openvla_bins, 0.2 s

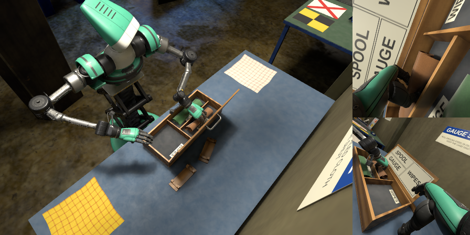R -186 120 1218, 41 53 74, 91 -22 -35, 96, tips 15 -12 123, 21 106 124, 4 106 125, -12 107 122, -29 104 102. L 159 15 1467, 49 40 78, -56 -54 63, 17, tips 24 -25 125, 21 -59 127, 9 -55 128, -12 -52 120, -27 -53 109. Base. Camera 2069, 2 -57 -82

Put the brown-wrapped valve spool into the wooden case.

128 128 128 128 128 128 255 128 128 128 128 128 128 128 128 128 128 128 128 128 128 128 128 130 131 131 125 130 6 128 128 128 128 128 128 128 128 128 128 128 128 128 128 128 128 128 128
